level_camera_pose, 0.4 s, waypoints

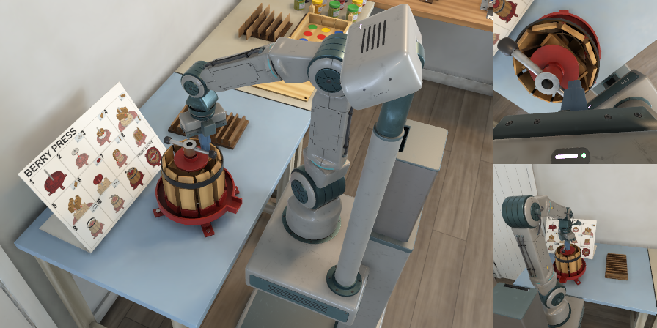R -115 904 906, -1 100 0, 89 1 45, 0. Base. Camera 1146, 0 73 68, 100 0 0
R471726477499600500589501545000 B500500500

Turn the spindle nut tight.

R456726467500600500589500545000
